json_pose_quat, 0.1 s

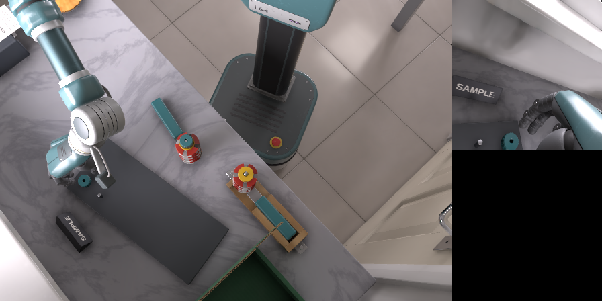R 566 -248 71, 3 4 -100, 67 -74 -1, 37, tips 15 21 124, 24 73 126, 6 73 125, -10 40 66, -22 39 60. Camera 609 119 981, -23 -11 -97, -40 92 -1
{"arm": {"position": [0.566, -0.248, 0.071], "rotation": [0.015, -0.934, -0.357, -0.022], "gripper": 0.037, "thumb": [0.015, 0.021, 0.124], "index": [0.024, 0.073, 0.126], "middle": [0.006, 0.073, 0.125], "ring": [-0.010, 0.040, 0.066], "little": [-0.022, 0.039, 0.060]}}

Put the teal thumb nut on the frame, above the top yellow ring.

{"arm": {"position": [0.571, -0.259, 0.052], "rotation": [0.006, -0.933, -0.361, 0.000], "index": [0.024, 0.073, 0.125], "ring": [-0.010, 0.040, 0.067], "little": [-0.021, 0.039, 0.059]}}
